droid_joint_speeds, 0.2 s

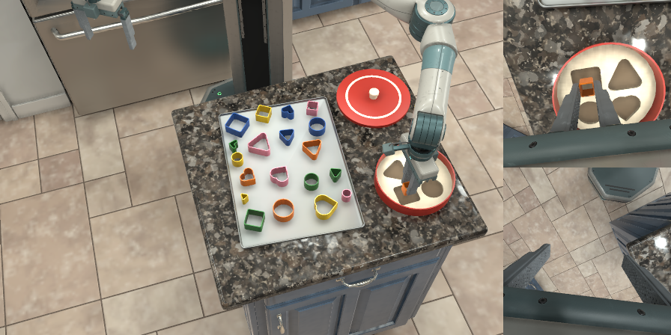R joints 103 50 -84 126 106 -98 77, 469 -229 236, 0 0 -100, 0 100 0, 128. L joints 79 69 -81 66 -93 87 -59, 588 684 59, 0 0 -100, -82 -57 0, 24. Torso joints 770. Base. Camera 1483 633 1481, -49 -22 -84, -33 94 -6

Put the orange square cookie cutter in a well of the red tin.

[0.01, 0.00, 0.00, 0.00, 0.01, 0.00, 0.00, 0.00, -0.03, -0.01, -0.09, -0.04, 0.04, -0.12, -0.02, 0.85, -0.003, 0.000, 0.000, 0.00]
